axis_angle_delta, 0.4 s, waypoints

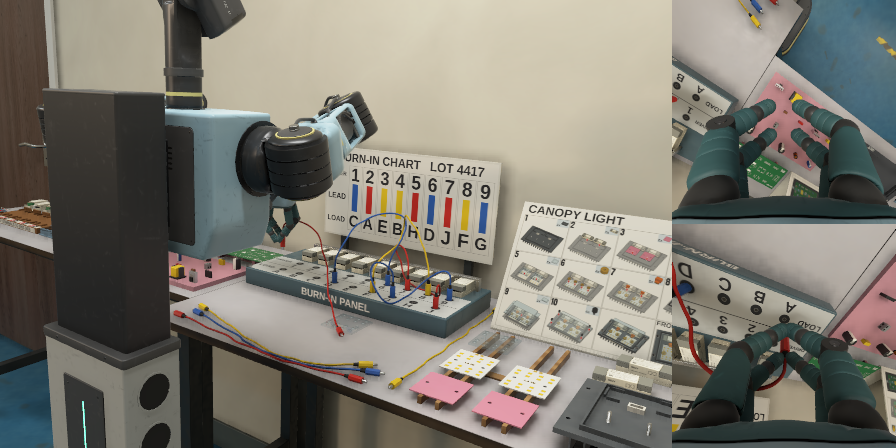R 477 144 145, 20 8 -98, -37 93 0, 0, tips 19 -2 131, 19 7 132, -19 9 132, -19 -7 131. L 363 348 235, -17 -12 -98, -57 82 0, 16, tips 19 16 131, 19 -16 131, -19 -16 131, -19 16 131. Base. Camera -661 -820 504, 80 56 -22, 58 -81 3

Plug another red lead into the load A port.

right position: -1.8 -0.8 -2.0; rotation: 0.95 -0.32 0.04 0.6; gripper: 0.0; thumb: 0.0 2.6 -1.8; index: 0.0 -3.8 -2.9; middle: 0.0 -3.7 -2.7; ring: 0.0 3.5 -2.7
left position: 0.0 0.0 0.0; gripper: 1.6; thumb: 0.0 0.0 0.0; index: 0.0 0.0 0.0; middle: 0.0 -0.1 0.0; ring: 0.0 0.0 0.0
base: 0.0 0.0 0.0
